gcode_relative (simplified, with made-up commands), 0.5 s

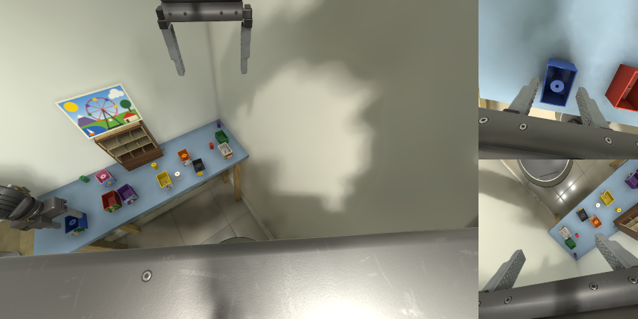R 440 30 513, 0 0 -100, 0 100 0, 110. L 292 617 59, 1 0 -100, 50 -87 0, 59. Base. Camera 120 -3 670, 55 -3 -84, -6 -100 0

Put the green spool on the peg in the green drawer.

T2 G91 G1 X82.4 Y25.2 Z14.0 A7.3 B-12.1 C12.1 S45.0
